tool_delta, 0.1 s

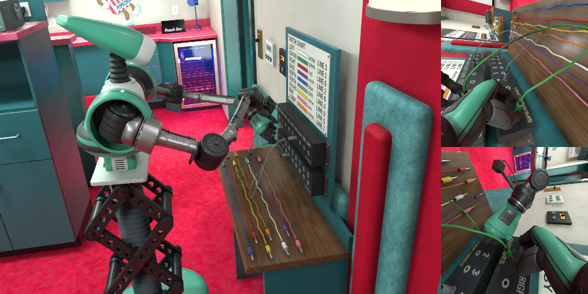R 181 586 1521, 68 72 8, -12 0 99, 0, tips 18 37 124, 18 57 125, 7 45 63, -10 43 56, -22 42 51. L 180 703 1566, 69 73 5, -8 0 100, 1, tips 16 -36 124, 18 -58 126, 7 -45 63, -10 -43 56, -22 -42 51. Base. Camera 1638, -3 41 91, 100 8 0

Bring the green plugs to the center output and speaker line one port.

R497499508500500500501t499512495i501489496m500500501r500500500l500500500 L497501504500500500499t500488495i500513495m500500500r500499500l500500500 B500500500
